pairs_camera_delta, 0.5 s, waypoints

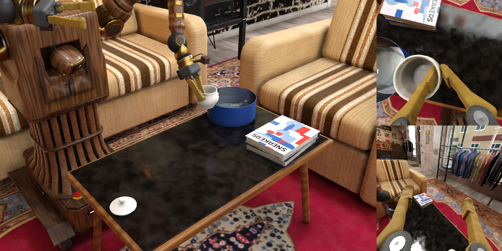R -262 -285 971, 100 4 2, -1 63 -78, 100. L 49 -103 1364, 42 90 12, -39 30 -87, 4. Camera 1189, -2 -86 -51

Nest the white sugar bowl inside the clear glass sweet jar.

R: position x=+0 y=+0 z=+0 rotation rx=+0.0 ry=+0.1 rz=+0.0 | L: position x=+107 y=-57 z=+81 rotation rx=+0.5 ry=-8.8 rz=-5.5 grip=-4
